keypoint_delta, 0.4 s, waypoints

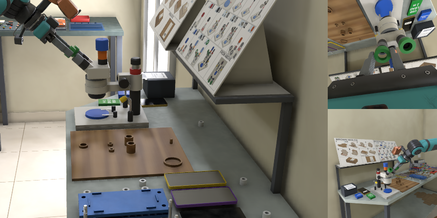R -286 384 1512, 71 69 13, -18 0 98, 37. Camera 637, 1 35 94, 100 -4 0

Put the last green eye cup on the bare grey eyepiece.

R508509501498499509501499490
